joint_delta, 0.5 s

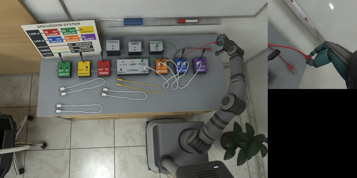R joints 40 48 27 63 4 26 -33, 670 -213 167, 22 -3 -98, 98 0 22, 3, tips 13 27 105, 16 48 106, 5 38 53. Torso joints 473. Base. Camera 113 365 1280, 23 -2 -97, -4 -100 2

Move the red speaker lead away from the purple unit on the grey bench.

R620427661554570387405497t503515495i500487495 B500500500
